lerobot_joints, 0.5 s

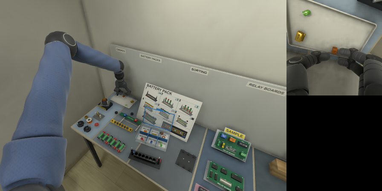R joints 117 29 130 77 34 26 128, 661 -937 41, 9 -13 -99, 90 44 2, 18, tips 0 -21 158, 15 20 160, -15 20 160. Torso joints 660. Base. Camera -146 -382 845, 53 -54 -65, -71 -70 1
{"j1.pos": 117.0, "j2.pos": 29.5, "j3.pos": 130.4, "j4.pos": 77.1, "j5.pos": 34.1, "j6.pos": 25.6, "j7.pos": 127.8, "grip.pos": 12, "thumb_x.pos": 0.0, "thumb_y.pos": -21.1, "thumb_z.pos": 158.0, "index_x.pos": 15.2, "index_y.pos": 20.0, "index_z.pos": 160.0, "middle_x.pos": -15.2, "middle_y.pos": 19.7, "middle_z.pos": 160.1, "t1.pos": 660.0, "forward.pos": 0.0, "left.pos": 0.0, "turn_left.pos": 0.0}

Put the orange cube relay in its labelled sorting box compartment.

{"j1.pos": 112.6, "j2.pos": 32.1, "j3.pos": 133.2, "j4.pos": 69.8, "j5.pos": 36.2, "j6.pos": 34.3, "j7.pos": 127.8, "grip.pos": 14, "thumb_x.pos": 0.0, "thumb_y.pos": -22.4, "thumb_z.pos": 158.1, "index_x.pos": 15.2, "index_y.pos": 21.4, "index_z.pos": 160.0, "middle_x.pos": -15.2, "middle_y.pos": 21.1, "middle_z.pos": 160.1, "t1.pos": 660.1, "forward.pos": 0.0, "left.pos": 0.1, "turn_left.pos": 0.0}
